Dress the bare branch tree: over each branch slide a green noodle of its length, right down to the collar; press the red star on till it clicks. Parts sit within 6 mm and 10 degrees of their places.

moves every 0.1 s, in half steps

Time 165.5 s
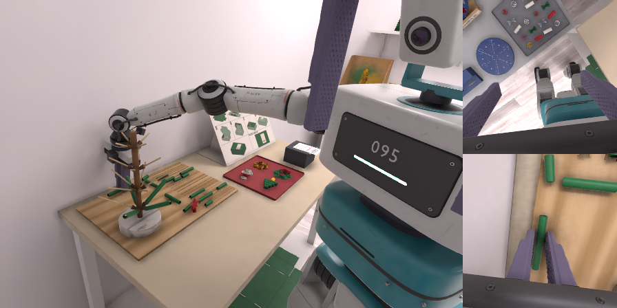C526 R413642457489599508580514442018e492551447 L529523297500600500459500591128e594478267

hold
R500500503502500501482
hold
hold
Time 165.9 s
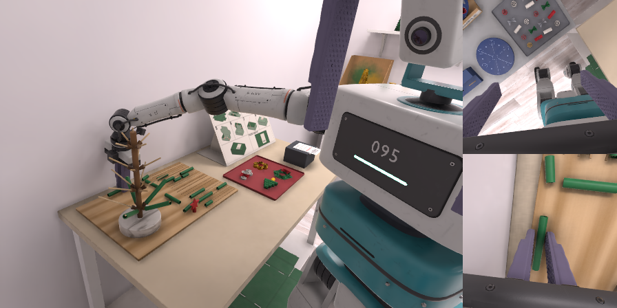C526 R413642457489599509580515442017e492551448 L529522297500600500459500591128e594478267

hold
hold
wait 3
R501492498
R500478497500498500500
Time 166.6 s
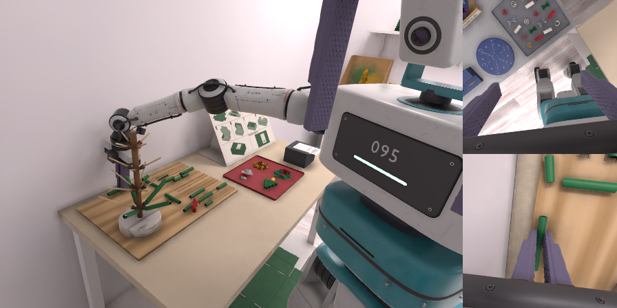C526 R413641457489599509580514442011e492550448 L529523297500600500459500591128e594478267

R491454489506486502500
R483432475512470504500
R473424458522450501500
R466426445530434497500
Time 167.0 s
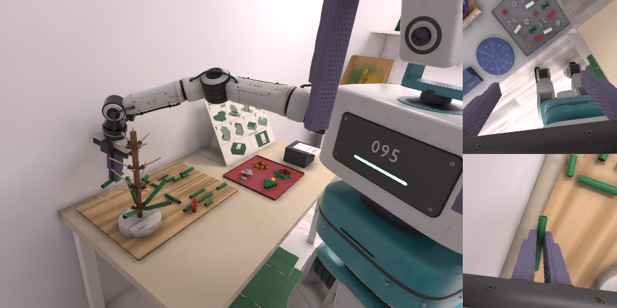C526 R409626450484597516593521470011e492543449 L529522298500600500459500591128e594478267

R460432436531424491500
R461438435533422485500
R468448432534422480500
R476458431535422476500
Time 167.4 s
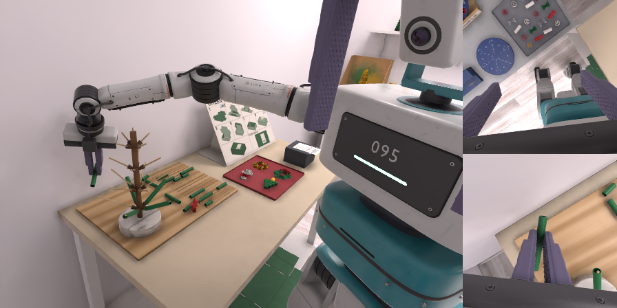C526 R401613436482594530595508532011e486538434 L529523297500600500459500591128e594478267

R483468431540424475500
R489476430546426477500
R498484432550430482500e493500448
R503488431555436486500e499502460
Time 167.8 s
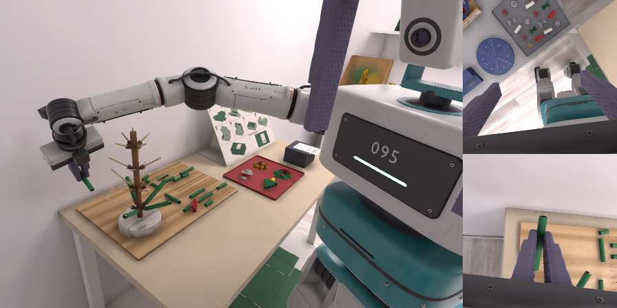C526 R399609420475582551563474573011e483538418 L529523297500600500459500591128e594478267

R508490434557444490500e497506456
R510490435560450492500e499514450
R513494441561456495500e498524444
R516494445557464497500e503532445 Le500502500
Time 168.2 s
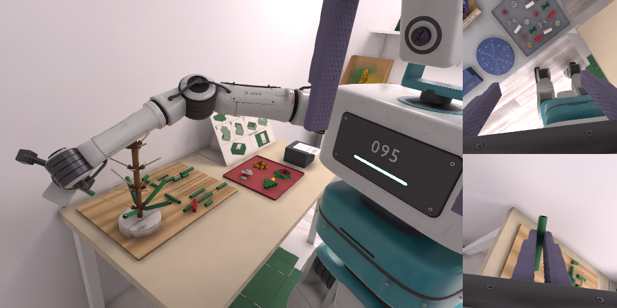C526 R401607406456556571533437570011e483541407 L529523297500600500459500591128e594478267

R515496462544476497500e501532461
R514498478527488500500e502520474
R507502490512496501500e502508487
Re501502496
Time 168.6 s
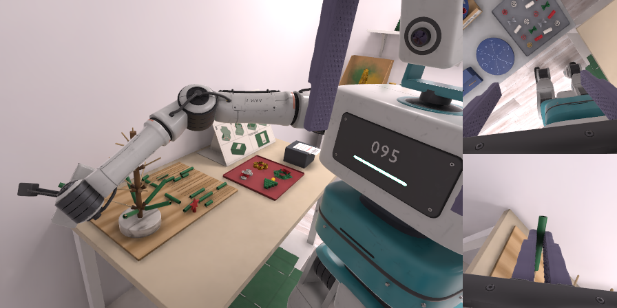C526 R404606402450543576527425560011e483546401 L529523297500600500459500591128e594478267

R500500500500500500500
hold
R502500501
R508506503
R514510505
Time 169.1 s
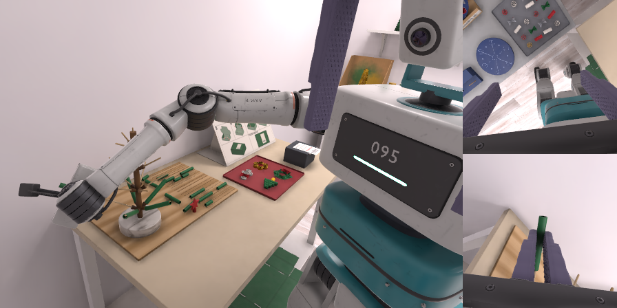C526 R404607402450543575527425560011e483545401 L529522297500600500459500591128e594478267

R515510506
R517510507
R521512508
R529516508
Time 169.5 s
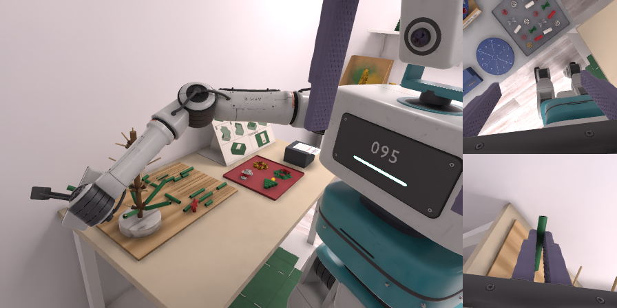C526 R408609403450543575527425561011e483545405 L529523297500600500459500591128e594478267

R541524512
R549530518
R551532518
R548530515
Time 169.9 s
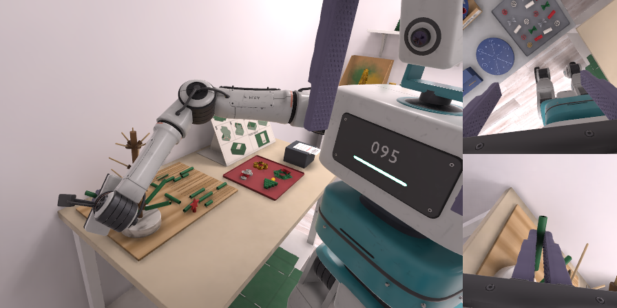C526 R418615406450543575527425561011e483545410 L529522297500600500459500591128e594478267

R538522513
R526514509501500498511
R514508505
R504504501500502500500
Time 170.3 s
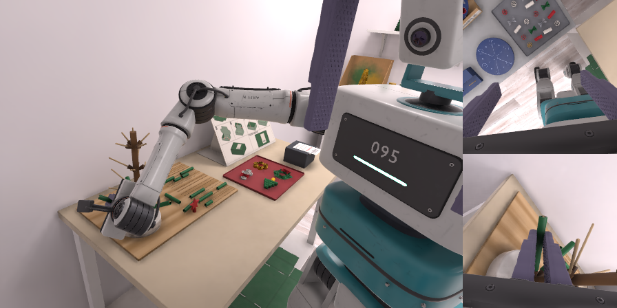C526 R424619408450543575526425560011e483545413 L529523297500600500459500591128e594478267

hold
hold
hold
R505496494
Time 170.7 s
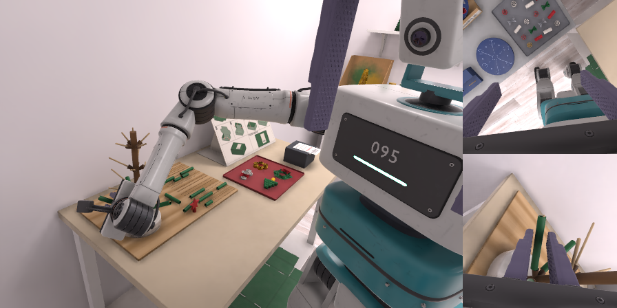C526 R424619408450543576527425560022e483546412 L529523297500600500459500591128e594478267

R512490484
R528476458
R544462436
R558452421497502500500
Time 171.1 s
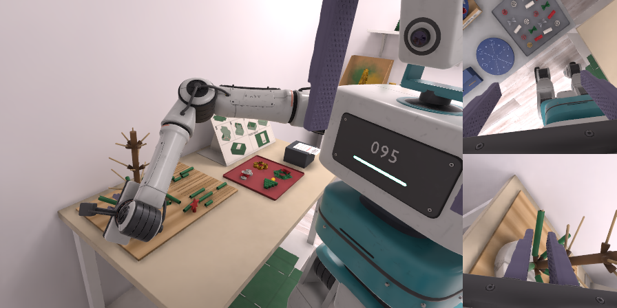C526 R432613397450543575527425561022e483543408 L529523297500600500459500591128e594478267

R567450418493502503500
R575450421491504506500e510458445
R582452428487508508500e512454449
R590456447477514511500e512450474
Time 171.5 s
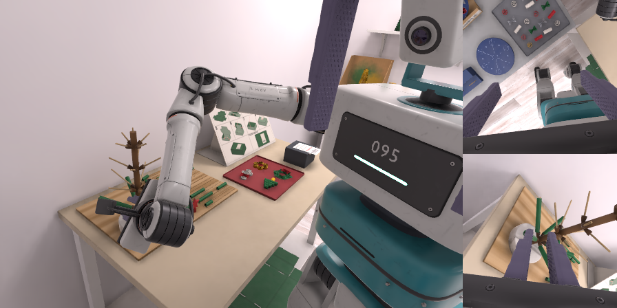C526 R449602380451548573533433566022e484535398 L529522297500600500459500591128e593478267

R596466476464520516500e508450506
R586486525456526520500e498464560
R569508572450530521500e494480610
R544524599453530518500
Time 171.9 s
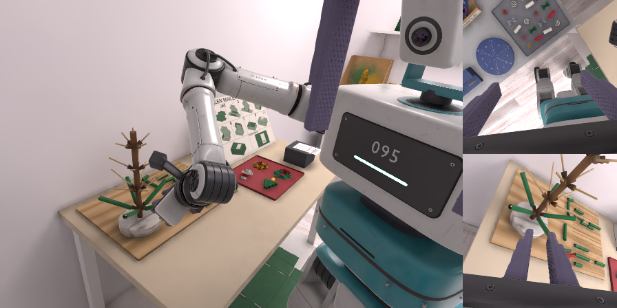C526 R466600388454563562554464576022e485527410 L529523297500600500459500591128e594478267

R527530609458530514500
R516532611463528513500
R511534611467526511500
R504534610469524509500
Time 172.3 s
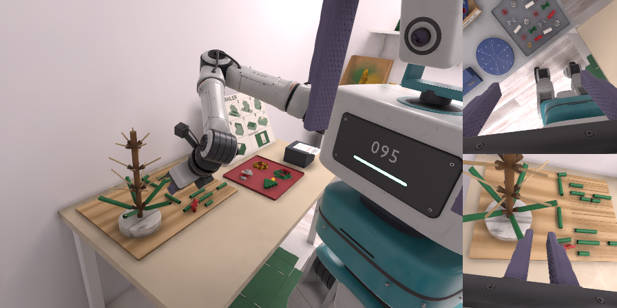C526 R469606409458574553569488571022e491530444 L529523297500600500459500591128e594478267

R500532609470522508500
R497528609471520506500
R494528610471520506500
R491526607470522508500
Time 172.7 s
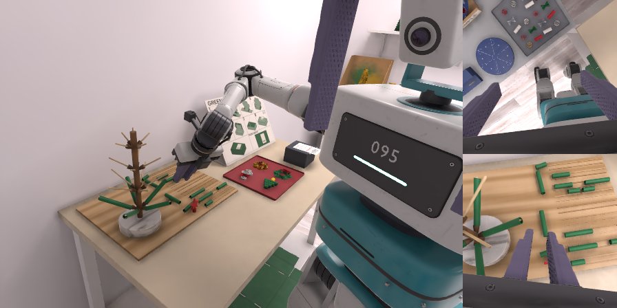C526 R468614436462584539581510558022e517543476 L529523298500600500459500591128e594478267

R490522609470524508500
R488518608468526506500
R488518605464528506500
R490516599458534504500
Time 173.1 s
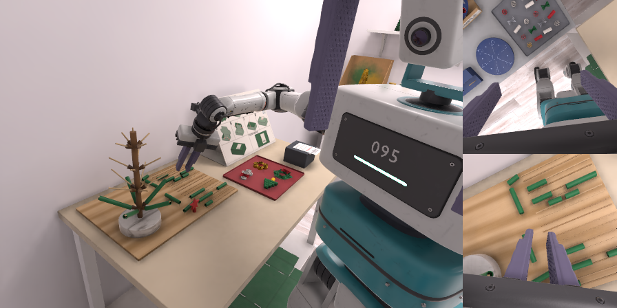C526 R466618459464591523590527535022e549558487 L529522297500600500459500591128e594478267

R492514593453540503500
R492516586448548500500e546536494
R494520580448554494500e520534492
R496528576447556488500e496520495
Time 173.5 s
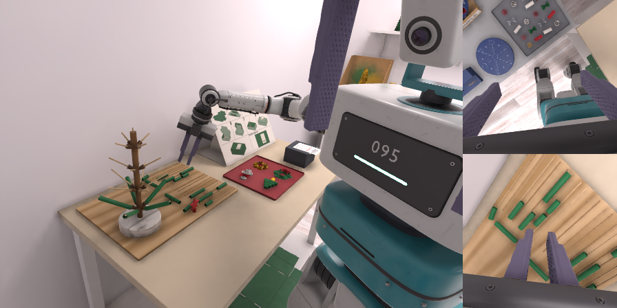C526 R465622478470595497595529488022e559566486 L529523297500600500459500591128e594478267

R499534576449558485500e481512496
R500540572454558482500e465504497
R499542566461552479500e452494498
R501538550475536484500e460492498
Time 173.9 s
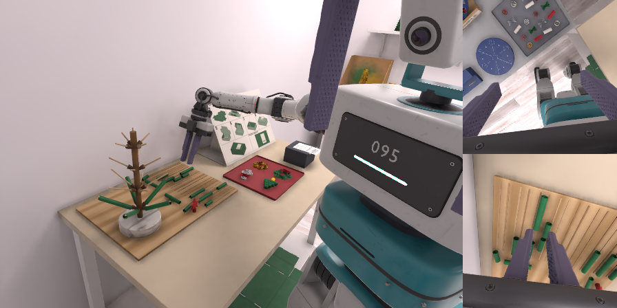C526 R465631493478594475583504445022e552566486 L529522298500600500459500591128e594478267

R500528530487520491500e475496497
R501516516
R501504506501502498500
hold
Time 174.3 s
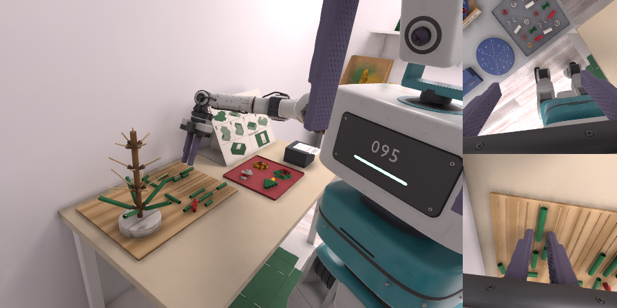C526 R465633495480594472580500440022e548566485 L529522297500600500459500591128e594478267

hold
R500514500
R498526499500502500500
R498530499
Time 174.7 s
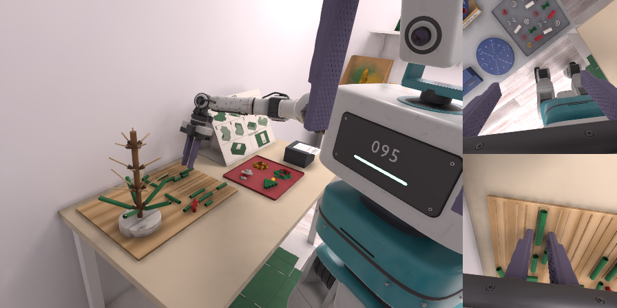C526 R465636495480594473580500440022e548566485 L529523297500600500459500591128e594478267

R500530500
R500522500
R500512500
hold
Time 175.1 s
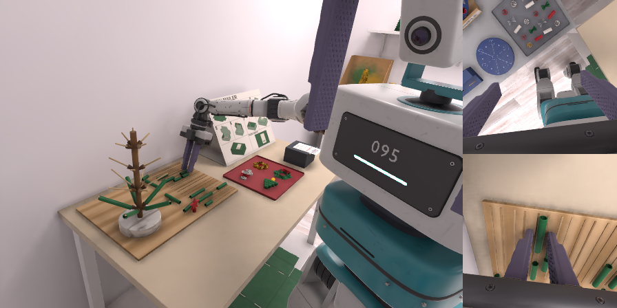C526 R465641495480594473580500439022e547567485 L529523297500600500459500591128e594478267

R500502500
R500500500500500500478
hold
hold
hold
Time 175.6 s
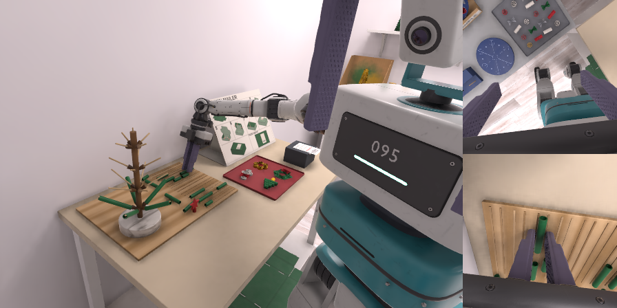C526 R465641495480594473580500439011e547567485 L529523297500600500459500591128e594478267

hold
hold
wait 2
R500492500
R498480499500498503500
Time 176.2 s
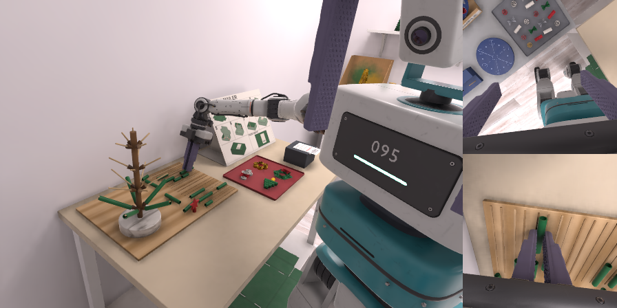C526 R465640495479594473580500440011e548567485 L529523297500600500459500591128e594478267

R493460485504494508500e518504503
R488440469509488511500e528506503
R477432446518478520500e535504503
R468436425523470529500e536508501
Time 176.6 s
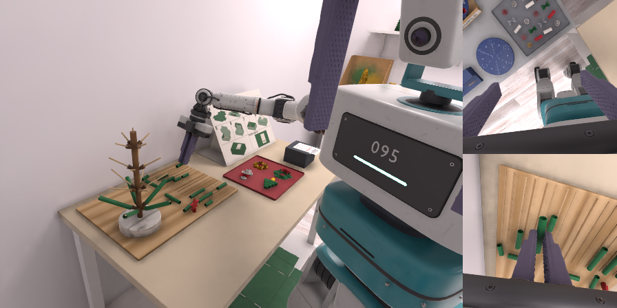C526 R461627486470593480586516451011e554567486 L529522297500600500459500591128e593478267

R463438414528464533500e530508500
R463438414531460532500e517502500
R463436414535458530500e503494502
R465434415536458529500e490490503
